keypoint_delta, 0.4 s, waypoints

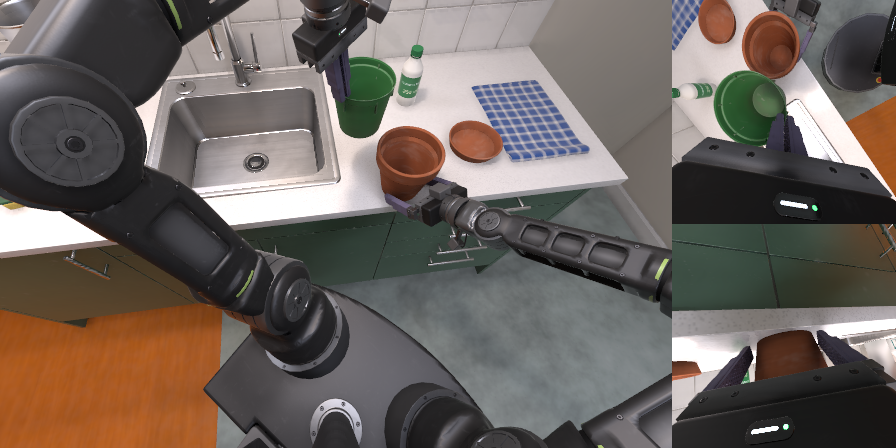R 187 632 446, -44 53 72, -85 1 -52, 109. L 10 367 481, 14 98 15, -66 21 -72, 5. Camera 1562, 0 88 48, 100 0 0

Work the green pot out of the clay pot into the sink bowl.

R500501500504500503497499498 L423545538499500507486502505
